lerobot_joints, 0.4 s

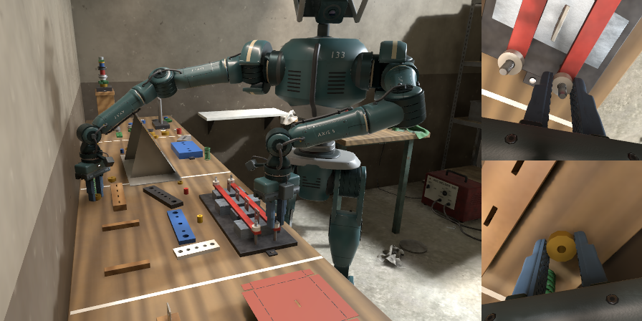R joints 69 69 -107 45 -68 59 -120, 390 -655 865, 0 0 -100, 100 2 0, 28. L joints 80 7 -103 77 83 -74 -52, 456 -24 917, 0 0 -100, -81 58 0, 20. Torso joints 496. Base. Camera 1280 181 1344, -90 -33 -30, -35 94 1
{"right_j1.pos": 68.8, "right_j2.pos": 68.9, "right_j3.pos": -106.6, "right_j4.pos": 44.9, "right_j5.pos": -67.7, "right_j6.pos": 59.2, "right_j7.pos": -120.3, "right_grip.pos": 26, "left_j1.pos": 79.8, "left_j2.pos": 6.5, "left_j3.pos": -103.5, "left_j4.pos": 77.4, "left_j5.pos": 83.2, "left_j6.pos": -73.6, "left_j7.pos": -52.4, "left_grip.pos": 18, "t1.pos": 496.3, "forward.pos": 0.0, "left.pos": 0.0, "turn_left.pos": 0.0}

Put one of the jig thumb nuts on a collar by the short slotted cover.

{"right_j1.pos": 68.8, "right_j2.pos": 68.9, "right_j3.pos": -106.6, "right_j4.pos": 44.9, "right_j5.pos": -67.7, "right_j6.pos": 59.2, "right_j7.pos": -120.3, "right_grip.pos": 0, "left_j1.pos": 79.7, "left_j2.pos": 6.5, "left_j3.pos": -103.6, "left_j4.pos": 77.4, "left_j5.pos": 83.1, "left_j6.pos": -73.5, "left_j7.pos": -52.4, "left_grip.pos": 44, "t1.pos": 496.2, "forward.pos": 0.0, "left.pos": 0.0, "turn_left.pos": 0.0}
